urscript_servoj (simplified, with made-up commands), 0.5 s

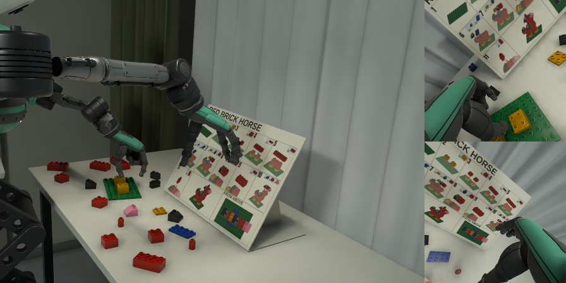R joints 24 101 -17 122 -103 52 -143, 474 -365 220, 0 0 -100, 100 0 0, 96, tips 15 -12 123, 21 106 124, 4 106 125, -13 107 122, -28 104 102. L joints 59 38 -78 122 22 -81 71, 434 27 55, 0 -1 -100, -98 18 0, 28, tips 15 -17 124, 15 -77 126, 6 -44 73, -10 -39 63, -21 -38 57. Torso joints 220. Camera -11 -1219 537, 48 83 -27, 87 -49 6
right: servoj([0.4247, 1.7613, -0.2978, 2.1296, -1.7997, 0.9048, -2.4958])
right: rq_move(0)
right: set_thumb([0.015, -0.012, 0.123])
right: set_index([0.021, 0.106, 0.124])
right: set_middle([0.004, 0.106, 0.125])
right: set_ring([-0.013, 0.107, 0.122])
right: set_little([-0.028, 0.104, 0.102])
left: servoj([1.0378, 0.6688, -1.3674, 2.1285, 0.3893, -1.4059, 1.2375])
left: rq_move(180)
left: set_thumb([0.015, -0.017, 0.124])
left: set_index([0.015, -0.077, 0.126])
left: set_middle([0.006, -0.044, 0.073])
left: set_ring([-0.010, -0.039, 0.063])
left: set_little([-0.021, -0.038, 0.057])
set_torso([0.220])

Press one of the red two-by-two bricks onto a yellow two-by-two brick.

right: servoj([0.4252, 1.7616, -0.2970, 2.1297, -1.7986, 0.9058, -2.4962])
left: servoj([1.1457, 0.7488, -1.2563, 1.7989, 0.7035, -1.0905, 0.8054])
left: rq_move(184)
left: set_index([0.015, -0.076, 0.126])
left: set_middle([0.006, -0.044, 0.074])
left: set_ring([-0.010, -0.040, 0.065])
left: set_little([-0.021, -0.039, 0.059])
